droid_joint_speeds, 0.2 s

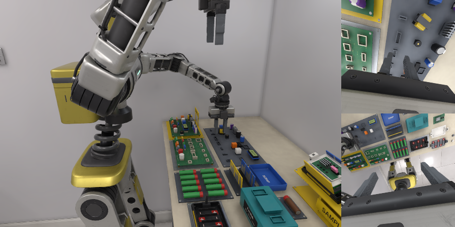R joints 148 16 -107 85 -35 98 -115, 339 -37 497, 0 0 -100, 0 -100 0, 110. L joints 82 52 -104 95 -97 71 -42, 451 265 65, 0 0 -100, 100 5 0, 29. Torso joints 473. Base. Camera 197 -693 523, 2 94 -35, 100 -3 -3

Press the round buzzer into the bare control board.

[0.00, 0.00, 0.00, 0.00, 0.00, 0.00, 0.00, 0.00, -0.15, -0.22, 0.08, -0.93, 0.21, -0.10, -0.74, 0.74, 0.000, 0.000, 0.000, 0.00]
